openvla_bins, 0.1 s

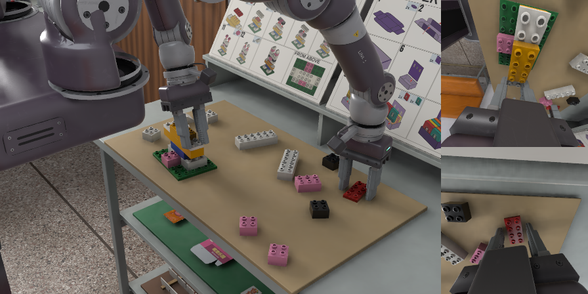R 276 82 1092, 1 87 50, 78 31 -54, 48. L -54 -14 1130, 19 96 21, 85 -27 45, 31. Base. Camera 639, -1 -87 -50

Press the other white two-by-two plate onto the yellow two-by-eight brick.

128 128 128 128 128 128 131 128 128 128 128 128 128 0 128 128 128
